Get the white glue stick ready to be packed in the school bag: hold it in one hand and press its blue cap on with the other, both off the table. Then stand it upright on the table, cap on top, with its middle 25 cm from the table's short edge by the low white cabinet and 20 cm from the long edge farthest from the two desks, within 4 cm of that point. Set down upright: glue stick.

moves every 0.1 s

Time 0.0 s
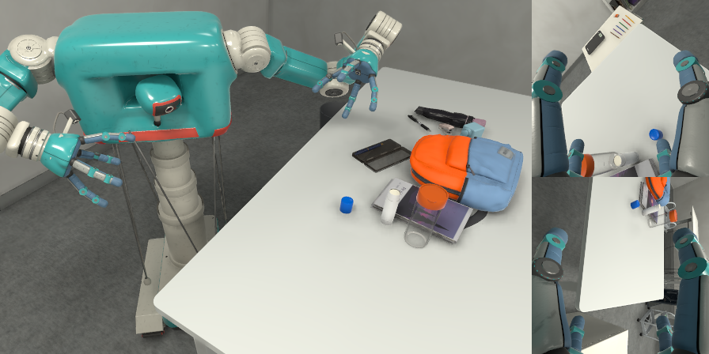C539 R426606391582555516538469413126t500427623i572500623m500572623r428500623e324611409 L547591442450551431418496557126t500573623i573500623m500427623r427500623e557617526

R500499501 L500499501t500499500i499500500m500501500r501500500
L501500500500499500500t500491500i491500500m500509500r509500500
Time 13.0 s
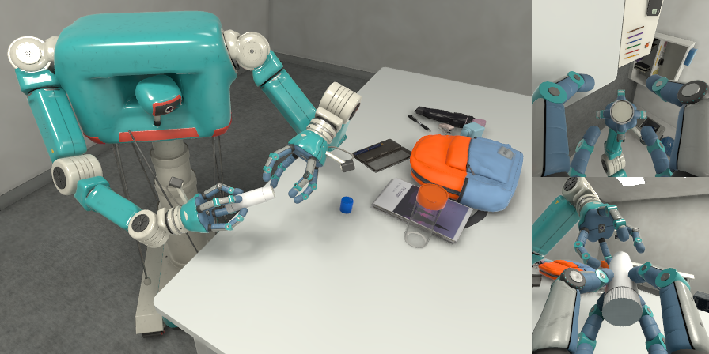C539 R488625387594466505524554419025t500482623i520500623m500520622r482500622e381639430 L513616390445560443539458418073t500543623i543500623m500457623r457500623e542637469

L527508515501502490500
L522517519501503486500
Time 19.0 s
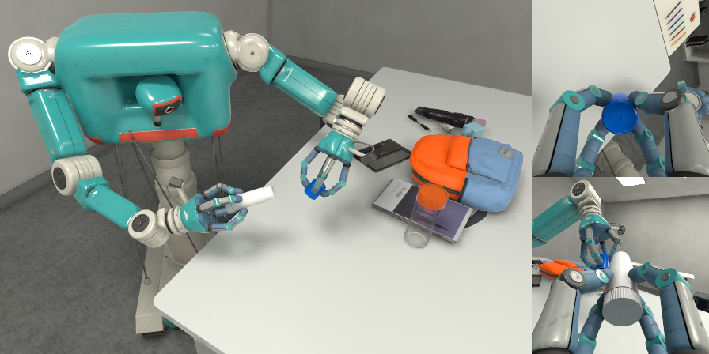C539 R488624387594466505524554419025t500482623i520500623m500520622r482500622e381640430 L528621396453577457486445417027t500520621i520500622m500479622r480500622e558624479

Rm503468479 L479467480499504517500e490498467
Rm503468479 L478474484499504516500e490500473
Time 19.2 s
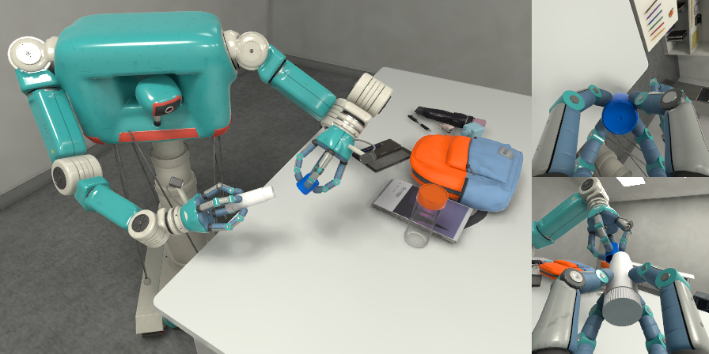C539 R488624387594466505524554419025t500482623i520500623m500520622r482500622e381639430 L523614392442570459490444418027t500520621i520500622m500479622r480500622e555623471

Rm503468479 L479483488499504514500e490504481
Rm503468479 L482491493500502511500e490507489
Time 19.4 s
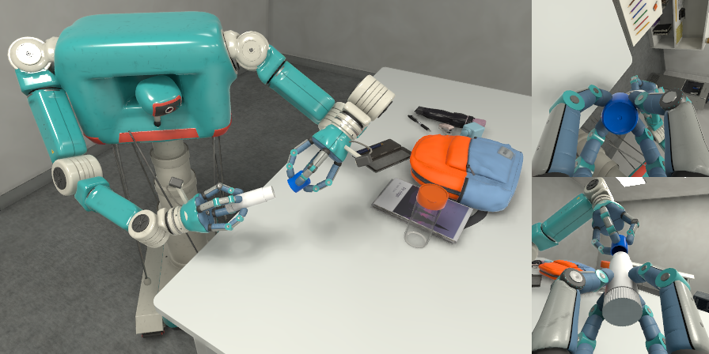C539 R488625387594466505524554419025t500482623i520500623m500520622r482500622e381640430 L518611389434564460494443418027t500520621i520500622m500479622r480500622e553624467

Rm503468479 L486497497500501507500
R500498501m503468479 L492501500500501504500t500473482i460499468r539499467
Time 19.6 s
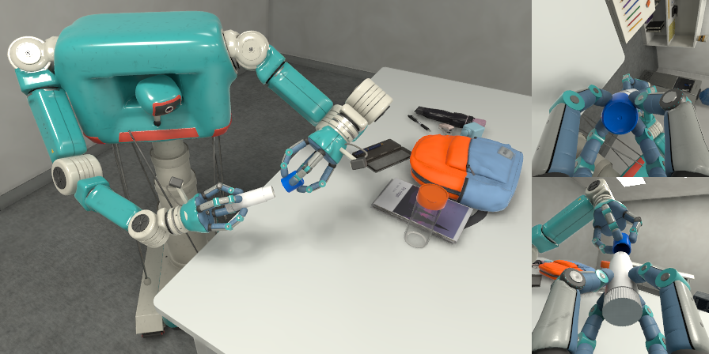C539 R488624387594466505524554419025t500482623i520500623m500520622r482500622e381639430 L516611389431561461496442418027t500520621i520500622m500479622r480500622e551625465

Rm503468479
Rm503468479
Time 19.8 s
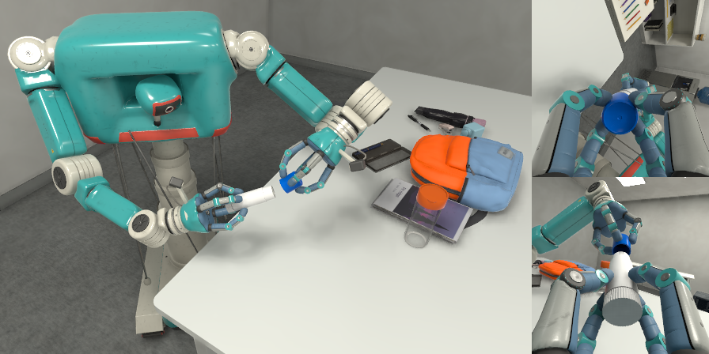C539 R488624387594466505524554419025t500482623i520500623m500520622r482500622e381639430 L515611389430560461496443418027t500520621i520500622m500479622r480500622e551626466

Rm503468479
Rt501524486m503468480
Rt501524486m503468480 L498499501
Rm503468479 L494501501
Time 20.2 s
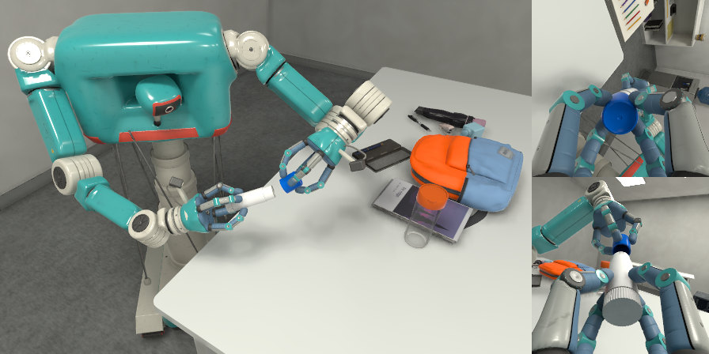C539 R488624387594466505524554419025t500482623i520500623m500520622r482500622e381639430 L515611389430560461496443418027t500520621i520500622m500479622r480500622e551626466

Rm503468479 L490503500500501500500
Rm503468479 L488503500500501501500i460499468m500540466r539499467
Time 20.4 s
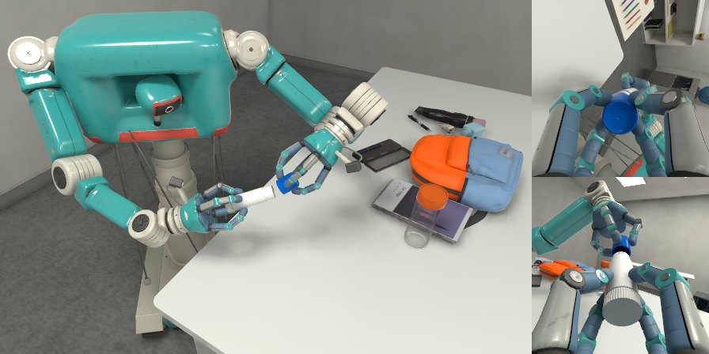C539 R488624387594466505524554419025t500482623i520500623m500520622r482500622e381639430 L513613389430560462495443418027t500520621i520500622m500479622r480500622e550627465

Rm503468479 L489502500i460499468r539499467
Rm503468479 L491502501i460499468r539499467
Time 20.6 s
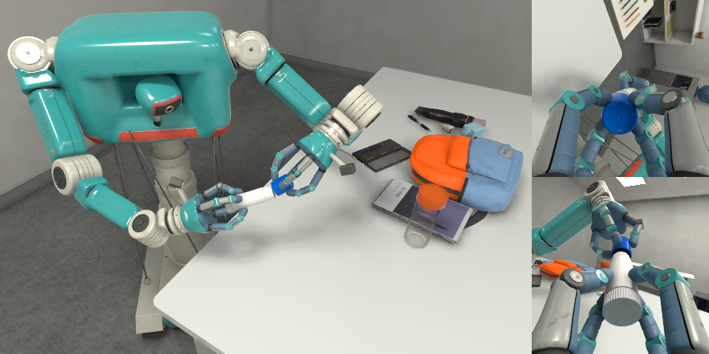C539 R488624387594466505524554419025t500482623i520500623m500520622r482500622e381639430 L510613389430560462496443418027t500520621i520500622m500479622r480500622e550628465

Rm503468479 L494502501i460499468r539499467
Rm503468479 L497502500i460499468r539499467
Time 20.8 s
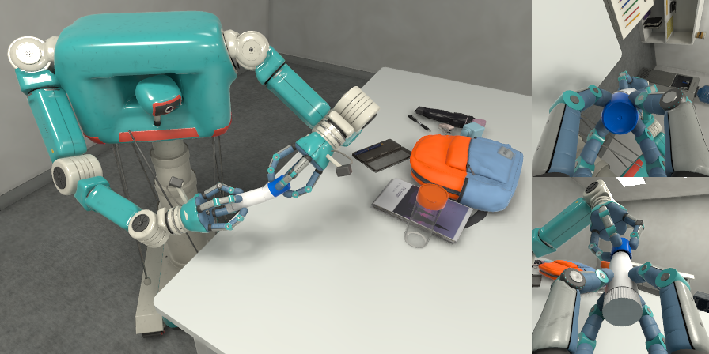C539 R488625387594466505524554419025t500482623i520500623m500520622r482500622e381639430 L509614389430560462496443418027t500520621i520500622m500480622r480500622e549628465

Rt501523486m503468480 L498502500500501501500i460499468r539499467
Rt501526483i464500474m503465475r534500474 L499503501i460499468r539499467
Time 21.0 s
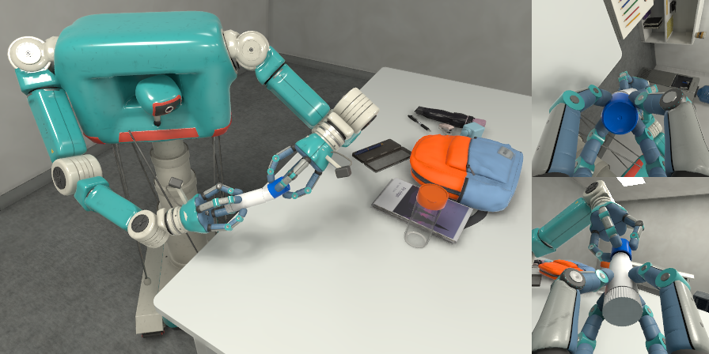C539 R487625387594466505523554419025t500482623i520500623m500520622r482500622e380639430 L509615389429560462496443418027t500520621i520500622m500480622r480500622e549628465

Rt501529480i461500470m503462471r537500470 L500504501500500503500i460498468r539499467
Rt501531477i458500465m503459466r539500466 L500504501500500507500i460498468r539498467
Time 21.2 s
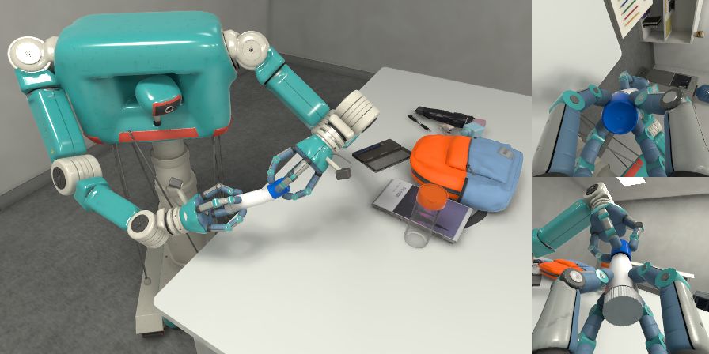C539 R487625387594466505523554419024t500482623i520500623m500520622r482500622e380640430 L509615389428558462497442418027t500520621i521500622m500480622r480500622e548629466

Rt501531477m503459467 L499505501500500511500i460498468r539498467
Rt501531477m503459467 L498505501499500514500i460498468r539498467
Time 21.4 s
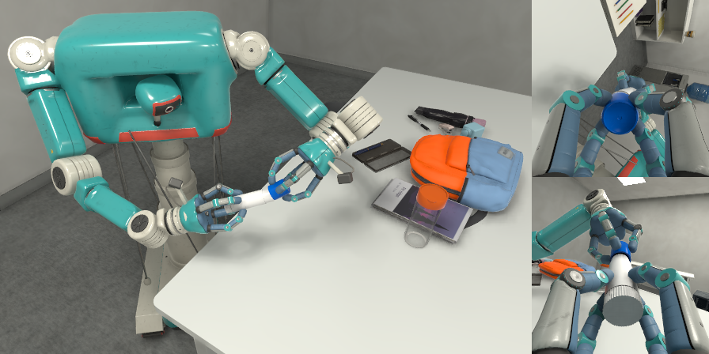C539 R487625387594467505523554419024t500482623i520500622m500520622r482500622e380640430 L509616389424552462501442418027t500520621i521500622m500480622r481500622e547632467

Rt501531477m503459467 L496504501499500513500i460498468r539498467
Rm503459467 L493503501500500509500i460498468r539498467
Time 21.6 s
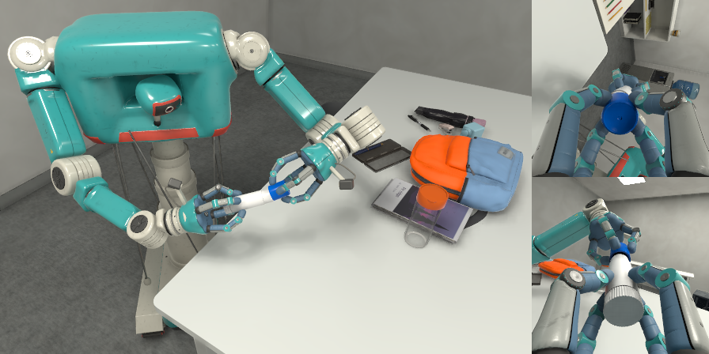C539 R487625387594467505523554419024t500482622i520500622m500520622r483500621e380640430 L509617389419544461507442419027t500520621i521500622m500480622r481500622e545635469

Rt501531478m503459467 L491501501500501506500i460498468m501540467r539498468
Rt501531478m503459467r538500468 L490501501500501504500i460498468m501540467r539498468
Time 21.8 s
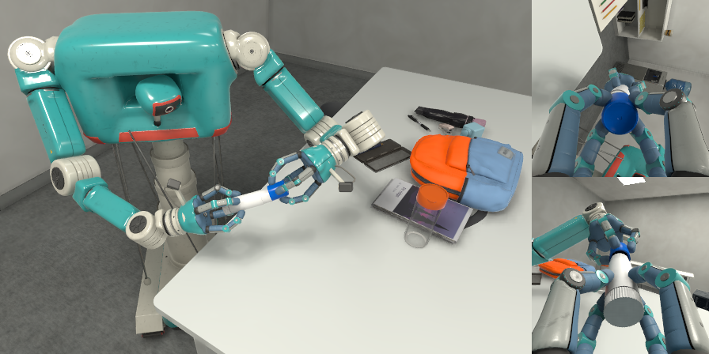C539 R486625386594467504523554419024t500482622i520500622m500520622r483500621e379640430 L509617389417540461510442419027t500520621i521500622m500480622r481500622e544636469

Rt501531478m503459467 L490501500i460498468m501540467r538498468
Rt501531478m503459467 Li460498468m501540467r538498468
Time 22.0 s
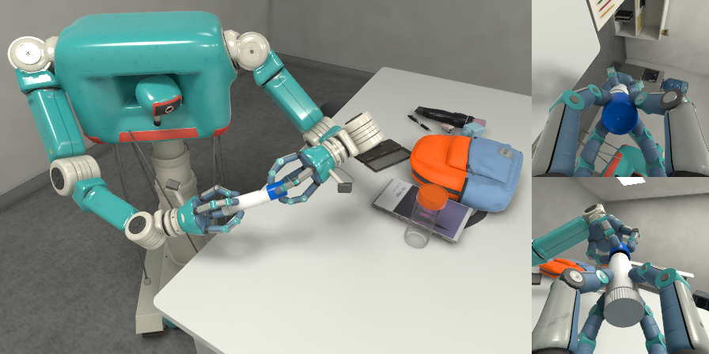C539 R486626386594466504523554419024t500482622i520500622m500520622r483500621e379640430 L508617388417539461511442419027t500520621i521500622m500480622r481500622e544636469

hold
hold
L496501501e495504498
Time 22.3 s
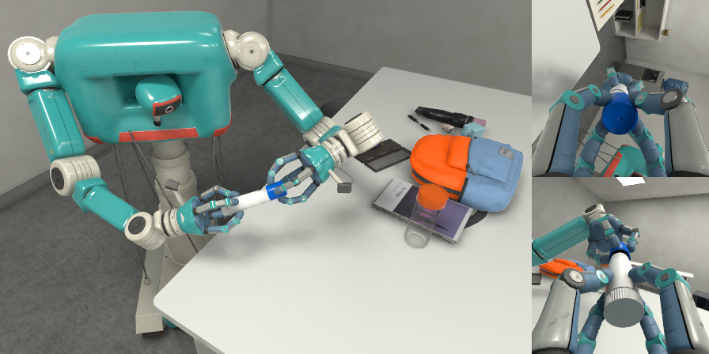C539 R486626386594466504523554419024t500482622i520500622m500520622r483500621e379640430 L508617388417540461511442419027t500520621i521500622m500480622r481500622e544636469

L499499502
L503497502500501498500
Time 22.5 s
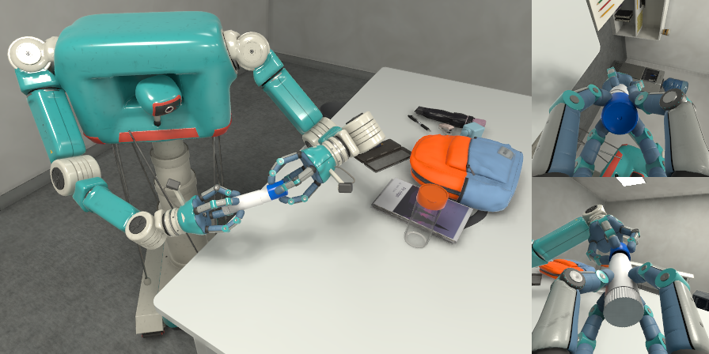C539 R486625387594466505523554419024t500482622i520500622m500520622r482500621e380640430 L509616389417539461511442419027t500520621i521500622m500480622r481500622e543637469

L506496501500501495500
L506494500501501491500
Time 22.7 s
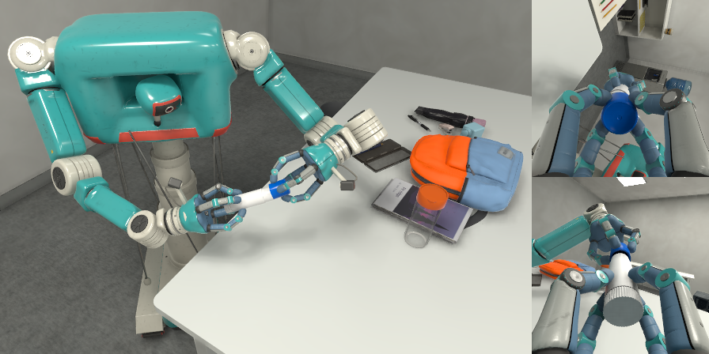C539 R487625387594466505524553419024t500482622i520500622m500520622r482500622e380640430 L510616389418542462508442419027t500520621i521500622m500480622r481500622e545635468

Rt500529480i461500469m500461470r537500471 L506492500502500487500
Rt500524485i467500477m500467478r531500479 L505492500501500487500
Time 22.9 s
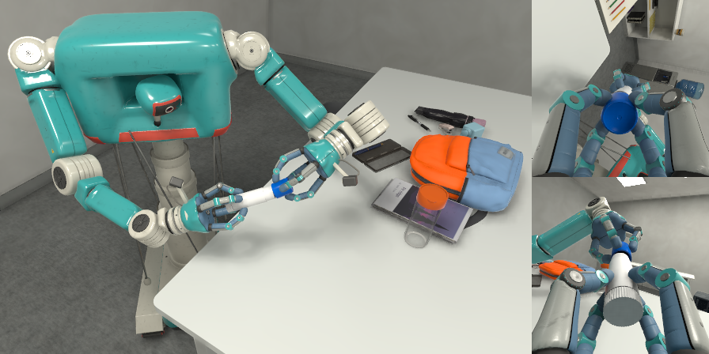C539 R488624387594466505524554419024t500482622i520500622m500520622r482500622e381639430 L511615389422551463502443418027t500520621i521500622m500480622r481500622e547631467

Rt500523486i468500479m500468479r530500480 L504494500501500490500
hold
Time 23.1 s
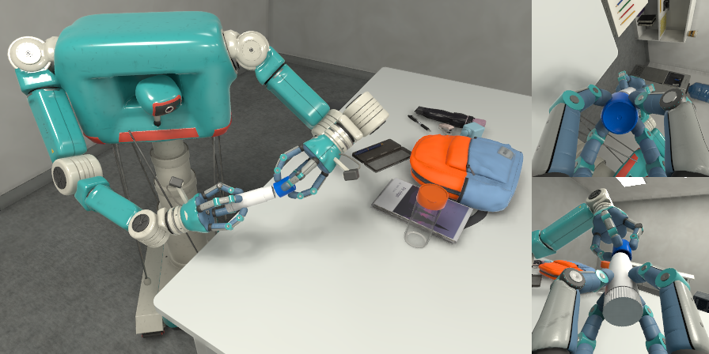C539 R488624387594466505524554419024t500482623i520500623m500520622r482500622e381639430 L512614389427557463498443418027t500520621i521500622m500480622r481500622e549628466

L501498501500500498500
hold
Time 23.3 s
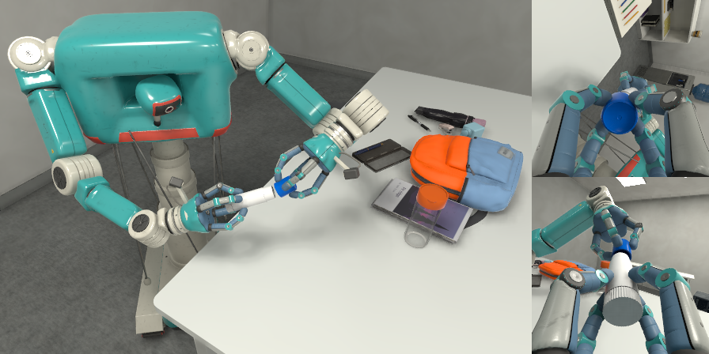C539 R488624387594466505524554419024t500482623i520500623m500520622r482500622e381639430 L513614389427558463497444417027t500520621i521500622m500480622r481500622e550628465

hold
L497498501
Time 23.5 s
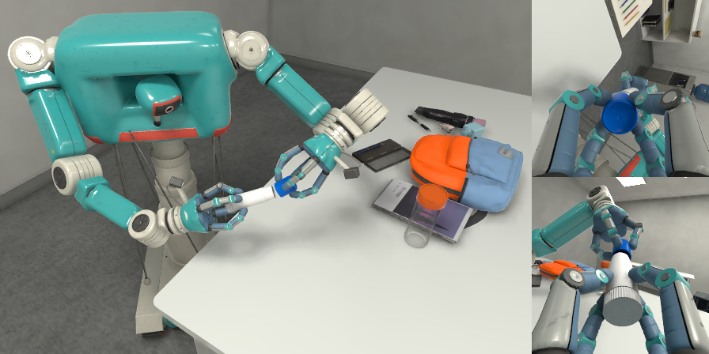C539 R488624387594466505524554419024t500482623i520500623m500520622r482500622e381639430 L513614389428558463497444417027t500520621i521500622m500480622r481500622e550628466

L494498502500501501500
L493499501
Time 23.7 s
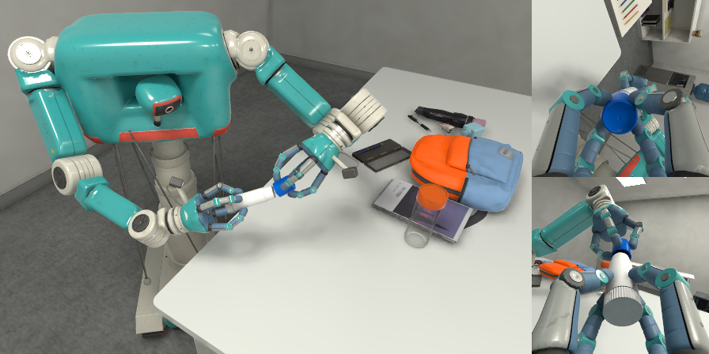C539 R488624387594466505524554419024t500482623i520500623m500520622r482500622e381639430 L511614389427558463496444418027t500520621i521500622m500480622r481500622e549628465

L494500501
L496501501
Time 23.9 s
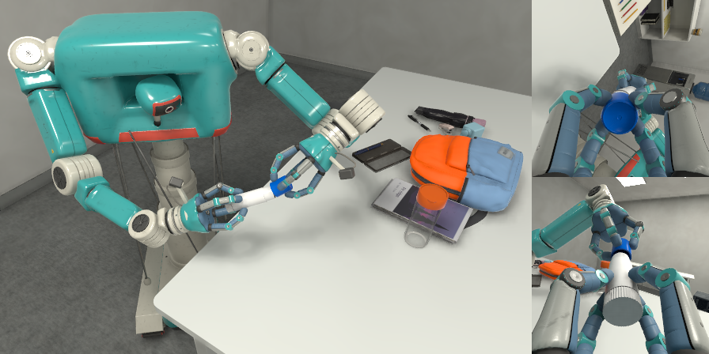C539 R488624387594466505524554419024t500482623i520500623m500520622r482500622e381639430 L510614389427558464496444418027t500520621i521500622m500480622r481500622e549628465

L498502501
L500503501500500501500
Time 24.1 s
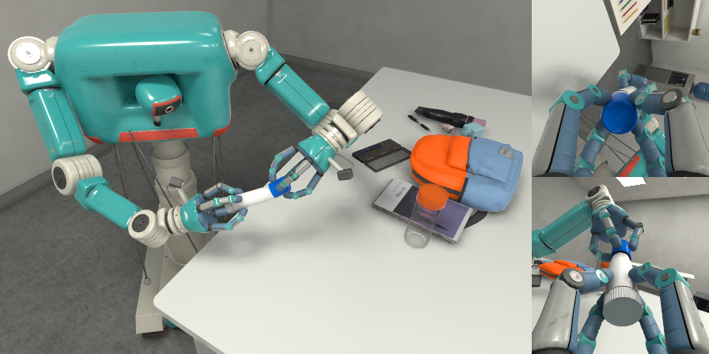C539 R488624387594466505524554419024t500482623i520500623m500520622r482500622e381639430 L510615389427558464496444417027t500520621i521500622m500480622r481500622e549629465

L501503501500500502500
L501503501500500505500
